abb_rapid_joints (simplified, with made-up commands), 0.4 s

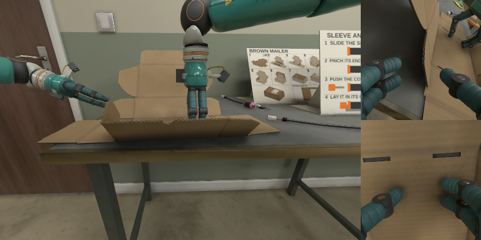R joints 111 48 -80 96 -89 83 71, 514 -64 820, 0 0 -100, -100 -2 0, 44, tips 0 -30 146, 12 30 147, -12 30 147. L joints 74 55 -29 51 -51 86 -148, 624 221 862, 2 -93 -37, -87 -21 45, 44, tips 0 31 145, 12 -30 147, -12 -31 147. Torso joints 378. Base. Head -4 20. Camera 186 -7 942, 94 -6 -34, -7 -100 0
T_ROB_R: MoveAbsJ [111.0,48.1,-79.7,95.7,-88.5,83.3,70.7], v10, fine, tool0;
T_ROB_R: g_MoveTo 43.6;
T_ROB_R: Set_thumb [0.0,-30.4,145.8];
T_ROB_R: Set_index [11.5,30.5,146.7];
T_ROB_R: Set_middle [-11.5,30.2,146.6];
T_ROB_L: MoveAbsJ [74.3,54.8,-28.8,51.1,-51.0,86.1,-148.1], v10, fine, tool0;
T_ROB_L: g_MoveTo 44.4;
T_ROB_L: Set_thumb [0.0,31.0,145.4];
T_ROB_L: Set_index [11.5,-30.5,146.8];
T_ROB_L: Set_middle [-11.5,-30.5,146.6];
Set_torso [378.4];
Set_base [0.0,0.0,0.0];
Set_head [-3.9,20.1];

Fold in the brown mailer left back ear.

T_ROB_R: MoveAbsJ [109.8,47.7,-80.4,95.3,-89.7,81.9,70.6], v20, fine, tool0;
T_ROB_R: g_MoveTo 50.1;
T_ROB_R: Set_thumb [0.0,-36.0,147.3];
T_ROB_R: Set_index [11.5,29.5,148.5];
T_ROB_R: Set_middle [-11.5,31.9,147.5];
T_ROB_L: MoveAbsJ [75.1,54.3,-29.2,50.1,-51.6,85.9,-147.9], v10, fine, tool0;
T_ROB_L: g_MoveTo 44.6;
T_ROB_L: Set_thumb [0.0,31.8,145.4];
T_ROB_L: Set_index [11.5,-30.3,146.9];
T_ROB_L: Set_middle [-11.5,-30.8,146.7];
Set_base [0.1,-0.2,0.0];
